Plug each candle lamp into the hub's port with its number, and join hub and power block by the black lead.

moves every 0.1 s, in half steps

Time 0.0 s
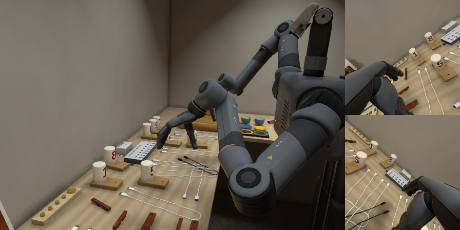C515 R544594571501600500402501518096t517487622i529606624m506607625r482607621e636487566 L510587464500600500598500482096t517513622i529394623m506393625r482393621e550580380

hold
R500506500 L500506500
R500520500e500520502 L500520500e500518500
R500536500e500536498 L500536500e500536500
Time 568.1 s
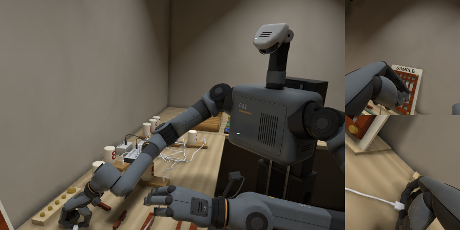C515 R427656439500600499400500506003t517531607i525558608m506544569r487540561e498597516 L495589382423537552564556553000t518460623i524450624m506446625r486457556e635601378

hold
Rm500500497r500501497
R500504502 L500498500
R500492502m500500497r500501498 L500488500500500498500
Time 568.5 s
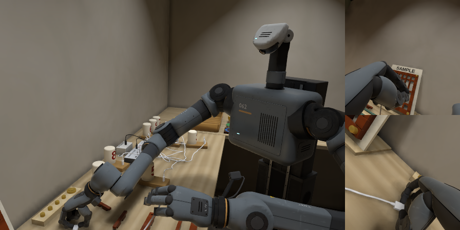C515 R427656439500600500400500506003t517531607i525558609m506544566r487541558e498597516 L495589382424537552564556553000t518460623i524450624m506446625r486457556e635601378

R500474500 L498476500497500497500
R500450500 L498466500492502493500
R500430500m500501499r500501499 L500460500490502492500
R500414500 L502454502490502490500
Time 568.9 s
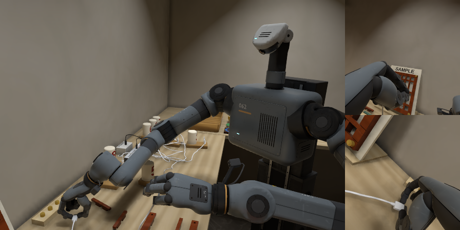C515 R427644439500600500400500506003t517531607i525558609m506544564r487542557e497595517 L495582382426544551567555549000t518460623i524450624m506446625r486457556e634595374

R502400500e480466511 L500450502487502489500
R500392502498498502500 L498448502484504485500
R502388502495496503500 L497444503482504484500
R504388501489490507500 L498442500480504484500t502477490i499511495m500513493
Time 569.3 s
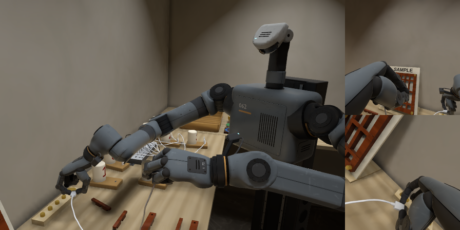C515 R427621439498600496400498503003t517531607i525558609m506545564r486543556e493588521 L495570382433557547574553541000t518460623i524450624m506446625r486457556e633578367

R507390505484486512500 L500442502480504482500t502476489i499512495m500514492
R514390507478484513500e493482551 L500440500480504482500t503474488i499513494e490394484
R521392510477482515500e496484554 L498442500482504484500t503472486i499514493m500516491e488414490
R525394511475480516500e500490557 L498444500482504485500t503470486i499515493e483438496
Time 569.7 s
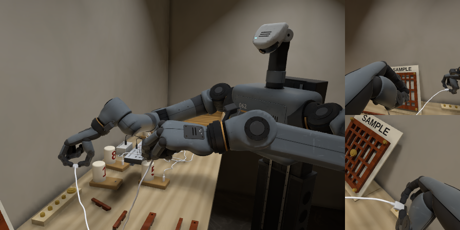C515 R430597440488597480401486492003t517531607i525558609m506545564r486543556e491584531 L495558382442571540582549532000t518460623i524451624m506446625r486457556e631558363

R527394510471480517500e504494556 L498448502484502485500e482456500
R529394512471478519500e506494554 L500452502487502487500
R531396511473478518500e507492550 L500456500488502490500
R531396511473480516500 L498460500490502494500
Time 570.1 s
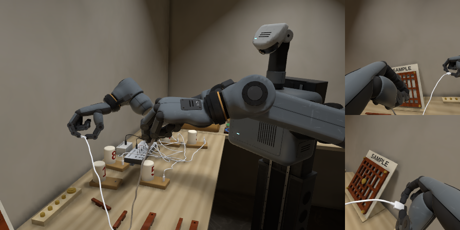C515 R436574441480588457406470481003t517531607i525558609m506545564r486543556e492583542 L495548382449580533586544526000t518459623i524450624m506446625r486457556e627550363

R529394512473480516500 L498466500495502495500
R527402510476482513500 L500480500497500497500
R526408508482486510500
R522420507486490509500
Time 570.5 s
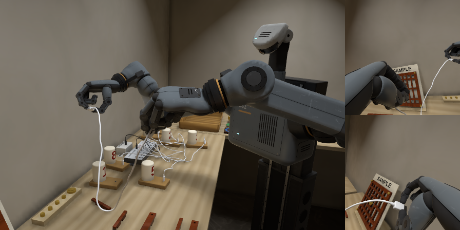C515 R441552443478578441413458476003t517531607i525558609m506545564r486543556e493581547 L495545383451581532587543525000t518459623i524450624m506446625r486457556e624548363

R517434504489494507500
R511464502495496503500
R502488502
hold
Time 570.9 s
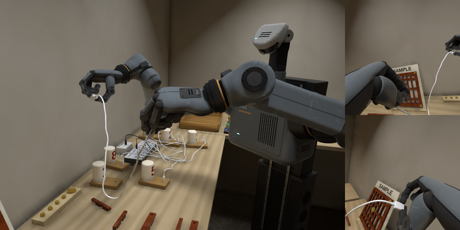C515 R443546444478575438414455476003t517531607i525558609m506545564r486543556e492579547 L495545382451581532587543525000t518459623i524450624m506446625r486457556e624548363

hold
R500500500
hold
hold
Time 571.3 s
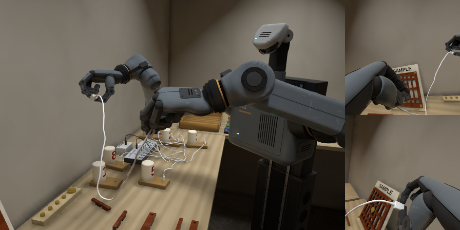C515 R443546444478575438414455476003t517531607i525558609m506545564r486543556e492579547 L495545382451581532587543525000t518459623i524450624m506446625r486457556e624548363

hold
hold
hold
hold
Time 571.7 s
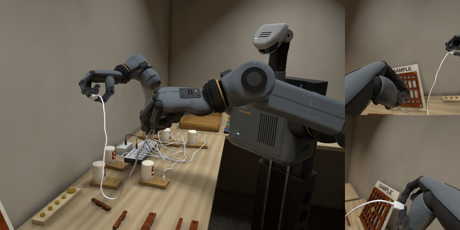C515 R443546444478575438414455476003t517531607i525558609m506545564r486543556e492579547 L495545382451581532587543525000t518459623i524450624m506446625r486457556e624548363

B500500498
B500500491
B500500481
R499500504 L498500502 B500500469
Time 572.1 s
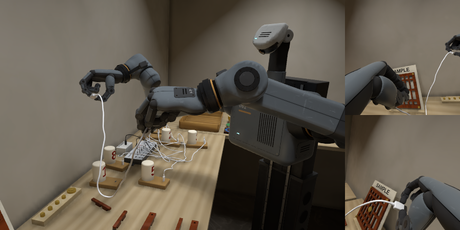C515 R442546449475575439413455479003t517531607i525558609m506545564r486543556e494579550 L491545386452581533588543522000t518459623i524450624m506446625r486457556e621548362

L497500505 B500500460
B500500451
L499498504 B500500444
R500498502 L500498502500502500500 B500500437
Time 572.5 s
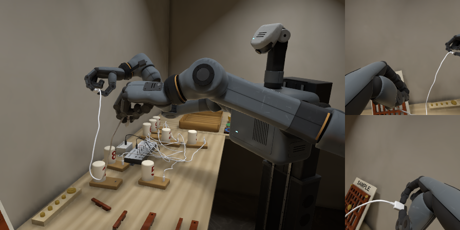C515 R437546475467575443411455492003t517531607i525558609m506545564r486543556e503579565 L476545406458581540590543508000t518459623i524450624m506446625r486457556e603548362

L500500502 B500500431
R501500504 B501500426
B501500423
B501500419
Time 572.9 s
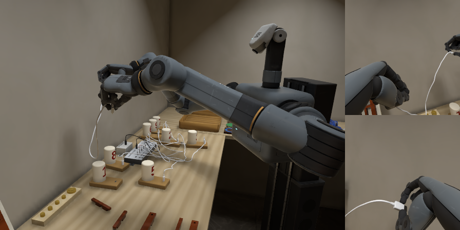C515 R437546514455575452412455512003t517531607i525558609m506545564r486543556e522579586 L460545437468581549589543487000t518459623i524450624m506446625r486457556e575548366

L500498502 B501500418
B501500419
B501500421
R502498500500502500500 B501500424
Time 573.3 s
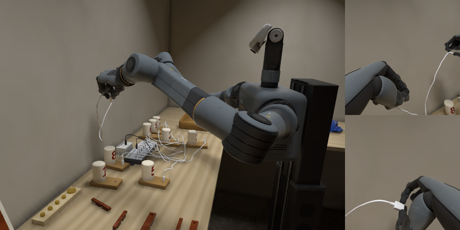C515 R448546554445575465417455533003t517531607i525558609m506545564r486543556e547579604 L451545474481581555584543466000t518459623i524450624m506446625r486457556e545548378

B501500429
L502500498 B501501434
R500500498 B501501441
B501501450
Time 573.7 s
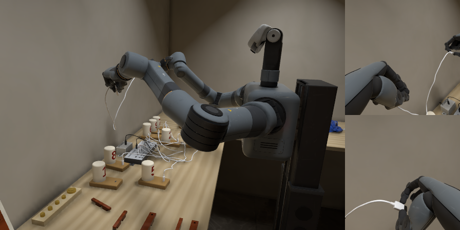C515 R463546584439575476425455549003t517531607i525558609m506545564r486543556e571579614 L451545505492581558576543450000t518459623i524450624m506446625r486457556e523548392

L499500496 B501501458
R499498496 B501501468
B501501477
R499500496 B501501488
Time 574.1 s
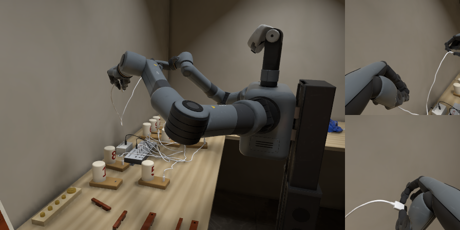C515 R471546596437575482430455555003t517531607i525558609m506545564r486543556e583579617 L452545518497581558571543444000t518459623i524450624m506446625r486457556e513548401

R499500496500498500500 L501500494500498500500
hold
L500498498
hold
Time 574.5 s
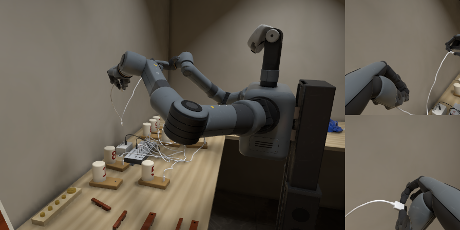C515 R471546596437575481430455555003t517531607i525558609m506545564r486543556e584579617 L452545518497581558571543445000t518459623i524450624m506446625r486457556e513548402

L500500502
hold
hold
hold
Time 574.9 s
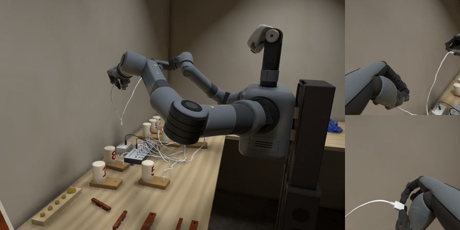C515 R471546596437575481430455555003t517531607i525558609m506545564r486543556e584579617 L452545518497581558571543444000t518459623i524450624m506446625r486457556e513548402

B500500500
hold
R503508497 L500512498498500500500
R512524491500498502500 L497536495496500501500
R521542485499496504500 L494562493492502502500
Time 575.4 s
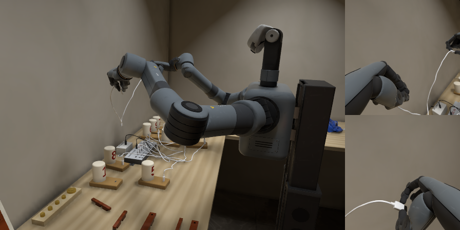C515 R472548595437575481430454554003t517531607i525558609m506545564r486543556e585581617 L452548518496582557571542444000t518459623i524450624m506446625r486457556e513549401

R526554480500496508500 L492582490486502503500
R530562477498494511500 L491598488482504504500
R535572474498492511500 L491606488479504505500
R537578471499490513500 L489610488477504505500
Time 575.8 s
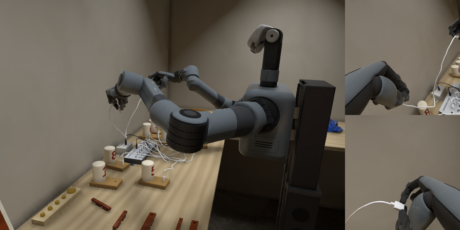C515 R478561590432570478431450552003t517531607i525558609m506545564r486543556e597593615 L449569515495588546569537437000t518459623i524450624m506446625r486457556e514554400

R539580471500490516500 L489610488475504506500e493518506
R539582471500488516500 L489612486473504506500
R539582471498488517500 L489610488471504507500
R539580471498488517500e584550436 L489612488473504506500
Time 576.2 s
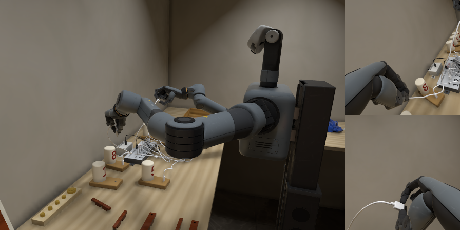C515 R486578584426561472434442547003t517531607i525558609m506545564r486543556e614608604 L447593511492596528565526429000t518459623i524450624m506446625r486457556e512559402

R539582471500488516500e581542433 L489610488475504506500
R539580471499490515500e575536430 L491610488477504505500
R537578471497490513500 L491608488480502504500
R533572474497492513500 L492602490484502503500
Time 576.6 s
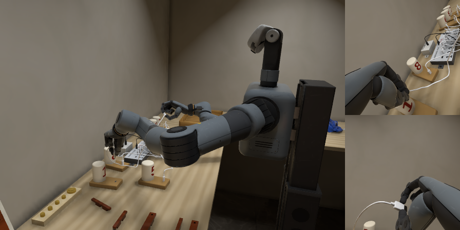C515 R495594578422552466438435543003t517531607i525558609m506545564r486543556e631616589 L444617508490599511562515423000t518459623i524450624m506446625r486457556e510567406

R530564477498492511500 L495588495488502503500
R524554480500494508500 L498572498
R521546485499496504500 L500556500
R516532488498498502500 L502538500
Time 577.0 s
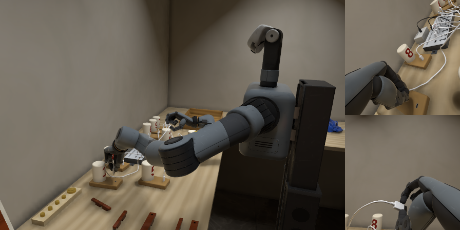C515 R500606574420547463441431541003t517531607i525558609m506545564r486543556e639619578 L444634507489599506562512422000t518459623i524450624m506446625r486457556e510575409

R509516494 L500518498
R502504500500498500500 L500504500
hold
hold
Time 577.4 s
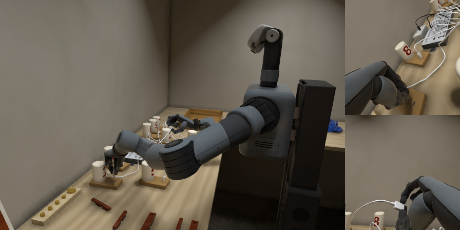C515 R501608573420546462441431541003t517531607i525558609m506545564r486543556e640618577 L444636507489599506562512422000t518459623i524450624m506446625r486457556e510576409

hold
hold
R500500498 L500498498
R498500498
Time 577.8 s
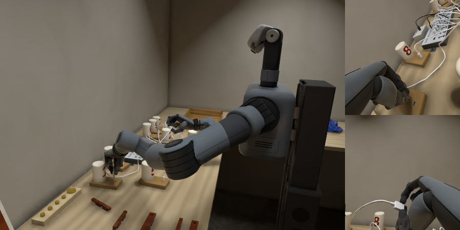C515 R501608573420546462440431541003t517531607i525558609m506545564r486543556e640618578 L443636507488599506562512422000t518459623i524450624m506446625r486457556e510576409

L500498500
hold
hold
L504504499500500502500
L507508496500502502500
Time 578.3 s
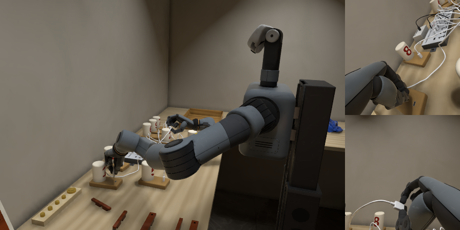C515 R501608573420546462440431541003t517531607i525558609m506545564r486543556e640619578 L444636507488599506562512422000t518459623i524450624m506446625r486457556e510576409

L509512496500502502500
L509512496500502502500
L506512499
L502512500
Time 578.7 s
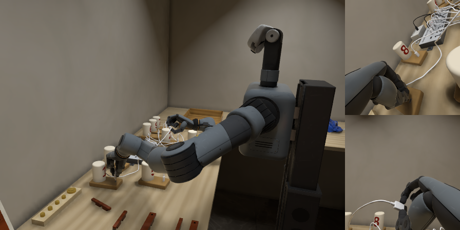C515 R501608573420546462440431541003t517531607i525558609m506545564r486543556e640619578 L445639506487599506560513421000t518459623i524450624m506446625r486457556e512577408

L500512500
L500512500
L500512498
L501512496
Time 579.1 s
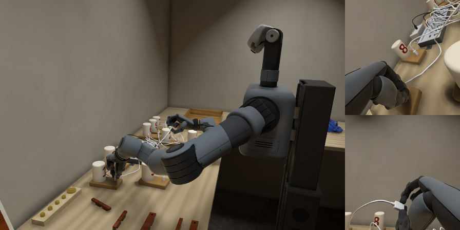C515 R501608573420546462440431541003t517531607i525558609m506545564r486543556e640619578 L445641506487599507560513421000t518459623i524450624m506446625r486457556e512579408

L501512496
hold
hold
hold
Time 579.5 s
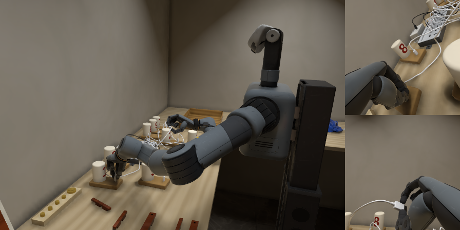C515 R501608573420546462440431541003t517531607i525558609m506545564r486543556e640619578 L445641506486599507560514421000t518459623i524450624m506446625r486457556e512579408

L502516498t504468483i499517492m500518490
L501522496t504467482m500519489
L501526494i499518491
L501528494
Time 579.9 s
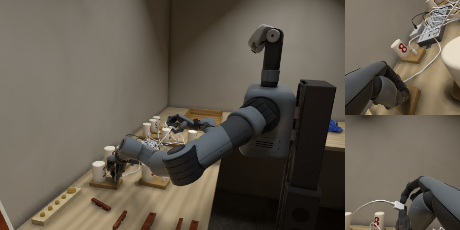C515 R501608573420546462441431541003t517531607i525558609m506545564r486543556e640619578 L445642506486599507560514421000t518459623i524450625m506445625r486457556e512580408

L499526496
hold
hold
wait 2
L499520496
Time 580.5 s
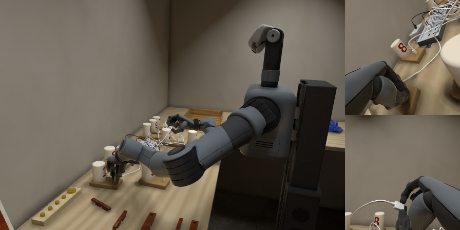C515 R501608573420546462441431541003t517531607i525558609m506545564r486543556e640619577 L445643506485599507560515421000t518459623i524450624m506445625r486457556e512580409

L500510498
L500500500t504468483i499517492r500500501
L500498500t503478489i499510495m500512493r500501503
Lt500497497i501493500m500500497r500501505
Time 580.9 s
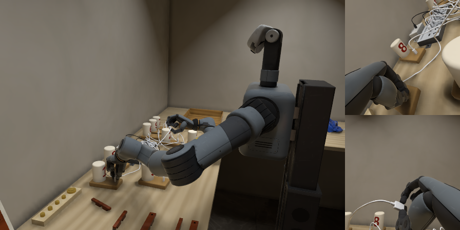C515 R501608573420546462440431541003t517531607i525558609m506545564r486543556e640619578 L445642506487599506560513421000t518459623i524449624m506445625r486457558e512580408

Lt499510500i501487500m500491499r500502508
Lt499513501i501487501m500491500r500501506
Lt499514502i501491501m500491501r500501505
Lt500507501i500496500m500496500r500501503
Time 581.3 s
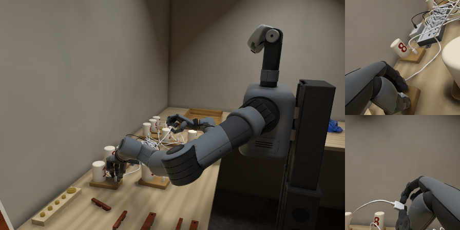C515 R501608573420546462440431541003t517531607i525558609m506545564r486543556e640619578 L445642506487599506560513421020t517472624i525436625m506435625r487459565e512580408

Lt500501500m500499500
L500498500m500501500
L500486500
L500468500t500502500i500497500m500498500e495476495
L500446500
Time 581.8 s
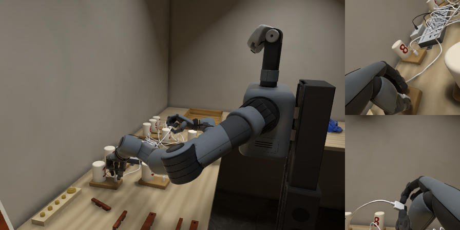C515 R501608573420546462440431541003t517531607i525558609m506545564r486543556e640619578 L445639506487599507560513421021t517472623i525435625m506434625r487460567e512577408

Rt501509497i499489494 L500436500
L500454500
hold
L500500500
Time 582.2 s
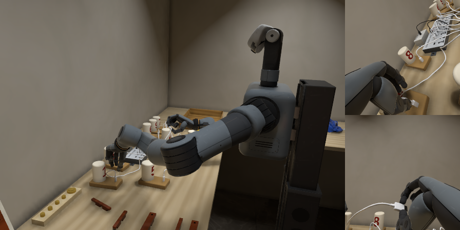C515 R501608573420546462440431541003t516531607i525557609m506545564r486543556e640618577 L445630506487599507560513421025t517474624i525432625m506433625r487460567e511572407

hold
hold
hold
hold
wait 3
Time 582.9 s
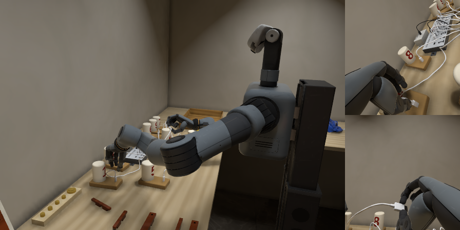C515 R501608573420546462440431541003t516532607i525557609m506545564r486543556e640618577 L445630506487599507560513421025t517474624i525432625m506433625r487460567e511572407

hold
hold
Re499498506
hold
Re500496510
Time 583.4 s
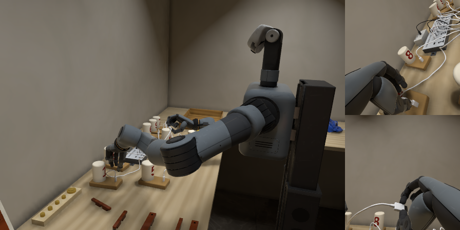C515 R501608573420546462441431541003t516532607i525557609m506545564r486543556e640618578 L445630506487599507560513421025t517474624i525432625m506433625r487460567e511572407

hold
R502502498
hold
hold
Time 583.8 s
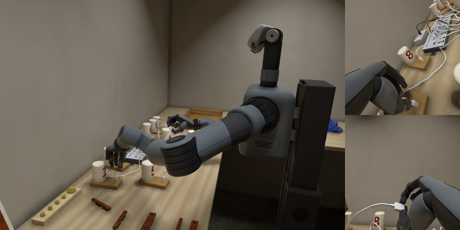C515 R501608573420546462441431541003t516532607i525557609m506545564r486543556e640618579 L445630506487599507560513421025t517474624i525432625m506433625r487460567e511572407

hold
hold
R487502480500504498500e482506504 L500474500t500505500i500496500m500495500
R474502457500508498500e470510511 L500446500
R460504431500516500500e454512516 L500426500i500496500
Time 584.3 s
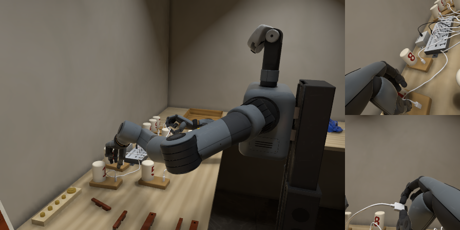C515 R499608570419547464442431543003t516532607i525557609m506545564r486543556e638619580 L445624506487599507560513421031t517477624i526430625m506429625r487460567e511569406

R451502419500522502500e441518509 L504418501504500499500m500499500
R450498415500526502500e428532479 L511424502516498497500
R450500413502528500500e422542446 L517438504527496494500
R453498416502526500500e425540431 L526452506537494490500
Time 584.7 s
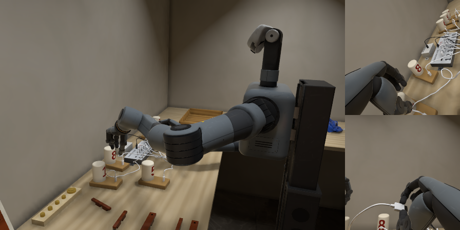C515 R488609552413546481451430553003t516532607i525557609m506545564r486543556e623625575 L448609507488598517562520424034t517478623i526428625m506428625r487460567e513563402

R457498426500522500500e432530433 L535458511544494488500
R464500438500516500500e439516456 L543468517549492489500
R473500453500510500500e453508472 L548476522551492489500
R484500475t503509496i499490493 L552480523555492488500
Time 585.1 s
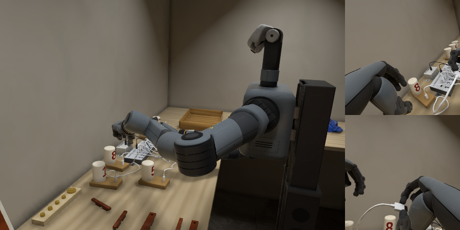C515 R480608539412546492459430558003t516532607i525557609m506545564r486543556e609630564 L456601512494587549568539438034t517478623i526428625m506428625r487460567e520567395

L555484525554494486500
L552488523555494488500
R502498502 L553488525553492488500
L548492524549490489500
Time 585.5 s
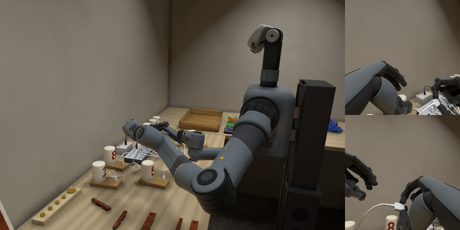C515 R479608538412546492458430559002t516532606i525557609m506545564r486543556e608630564 L468597518498562579575553460034t517478623i526428625m506428625r487460567e534593395

L547498526543492490500
L540512532535494492500
L533526536525496494500
Rt504509497 L518540533514498497500
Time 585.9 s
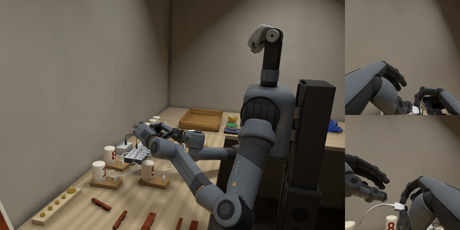C515 R479608538412546492458430559002t516532606i525557609m506545564r486543556e608630564 L477598525497539592580556479034t517478623i526428625m506428625r487460567e550616407

L506544527
L502528516
hold
L500502500
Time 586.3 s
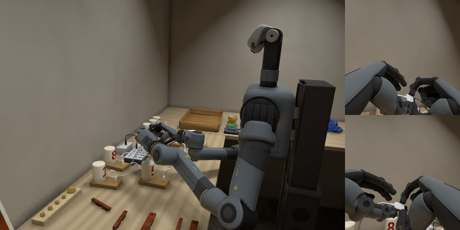C515 R479608538412546492458431559003t517532607i525557609m506545564r486543556e608630564 L478605529497537593580556480034t517478623i526428625m506428625r487460567e553619411

hold
L500500500500500498500t500497500i500503500m500503500
L500498500501496485500t500496500i500502500m500502500
L498498502500490473500t501487497i500506498m500506498r500500498
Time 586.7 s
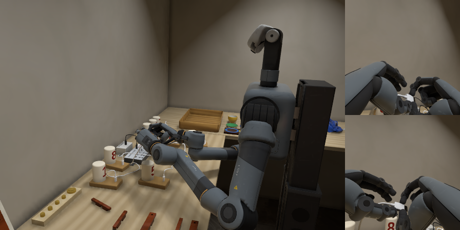C515 R479608538412546492458431559003t517532607i525557609m506545564r486543556e608630564 L478605529498537593583553481030t517476624i526430625m506430625r487460567e554620412

L499498504500488463500t500498500i500501500m500501500r500499500
L501498506501486457500t501490497i500506499m500506498r500500499
R500500500 L501498506499484451500t501492498i500505499m500505499r500500497
L499500506499484449500t501490498i500506499m500506499r500500497e508518545
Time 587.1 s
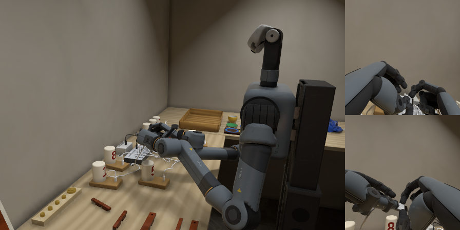C515 R479608538412546492458431559003t517532607i525557609m506545564r486543556e608630564 L478604530500537593596524490014t518466621i525435623m506435623r487460565e559625421

L499500504498486453500t499509502i500497501m500496501r500500502
L499500504499488459500m500495502
L500502508499490469500t499512503
L501502512500494482500t499500501i500501501m500502501
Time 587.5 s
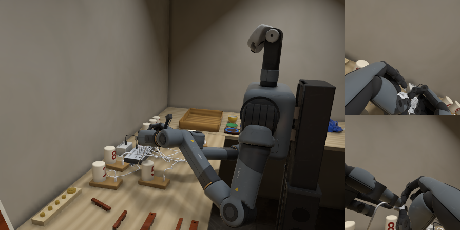C515 R479608538412546492458431559003t517532607i525557609m506545564r486543556e608630564 L478605531503537593600494500024t517474623i525433624m506432624r487460567e558628429

L500502508500498492500t500495500i500504500m500505500
L500500502t500493500i500505500m500505500
Lt500495500i499506500m500505500
Lt500496500m500505500
